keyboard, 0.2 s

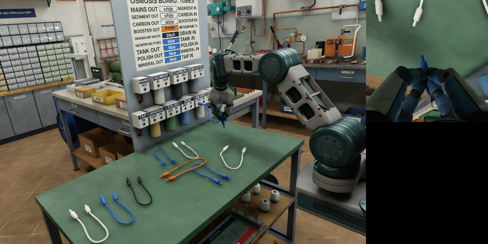R 144 396 1131, 5 92 38, -52 -30 80, 2, tips 0 -9 160, 9 0 161, 0 12 158, -12 0 157. Base. Camera 538, -3 34 94, 100 8 0

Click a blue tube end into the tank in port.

> a1 r7 w7 i6 e10 j9 x2
